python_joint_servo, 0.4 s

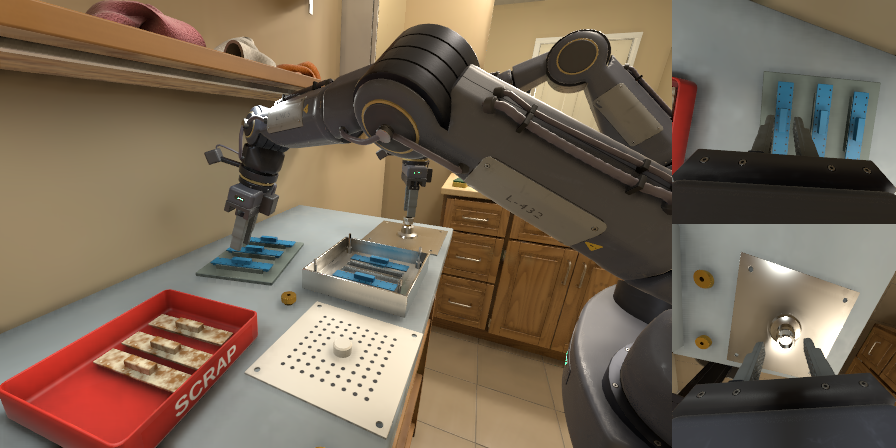R joints -21 48 -20 68 -5 68 -29, 582 -145 79, 0 0 -100, 62 -79 0, 52. L joints 10 58 24 46 -53 69 -135, 708 290 69, 27 16 -95, 53 -85 1, 25. Torso joints 462. Base. Camera 185 593 301, 63 -71 -31, -74 -68 3
right.servo_j([-0.373, 0.833, -0.350, 1.190, -0.093, 1.194, -0.504])
right.gripper.move(0.052)
left.servo_j([0.174, 1.007, 0.411, 0.806, -0.923, 1.199, -2.349])
left.gripper.move(0.025)
torso.move(0.462)
base.move(0.000, 0.000, 0.000)

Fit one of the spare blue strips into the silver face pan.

left.servo_j([0.185, 1.012, 0.401, 0.847, -0.930, 1.159, -2.325])
